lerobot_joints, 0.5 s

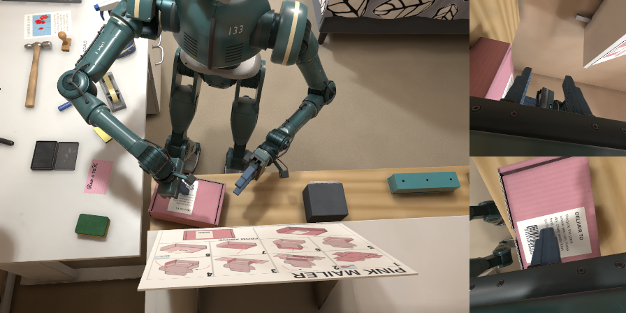R joints 77 24 -87 86 -90 68 -32, 493 -7 139, 0 38 -93, 100 1 0, 0. L joints -10 32 -16 124 16 -12 -78, 471 153 202, 89 -46 1, -1 1 100, 50. Torso joints 374. Base. Camera 876 125 1223, -44 0 -90, -17 98 8
{"right_j1.pos": 76.7, "right_j2.pos": 24.5, "right_j3.pos": -86.9, "right_j4.pos": 85.9, "right_j5.pos": -90.5, "right_j6.pos": 67.6, "right_j7.pos": -31.9, "right_grip.pos": 0, "left_j1.pos": -9.7, "left_j2.pos": 32.4, "left_j3.pos": -15.9, "left_j4.pos": 123.7, "left_j5.pos": 16.0, "left_j6.pos": -11.6, "left_j7.pos": -77.9, "left_grip.pos": 46, "t1.pos": 374.2, "forward.pos": 0.0, "left.pos": 0.0, "turn_left.pos": 0.0}

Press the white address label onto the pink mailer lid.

{"right_j1.pos": 74.8, "right_j2.pos": 26.8, "right_j3.pos": -88.5, "right_j4.pos": 92.7, "right_j5.pos": -93.9, "right_j6.pos": 65.5, "right_j7.pos": -27.1, "right_grip.pos": 0, "left_j1.pos": -9.6, "left_j2.pos": 32.3, "left_j3.pos": -16.0, "left_j4.pos": 123.6, "left_j5.pos": 16.0, "left_j6.pos": -11.5, "left_j7.pos": -77.9, "left_grip.pos": 46, "t1.pos": 374.3, "forward.pos": -0.1, "left.pos": 0.0, "turn_left.pos": 0.0}
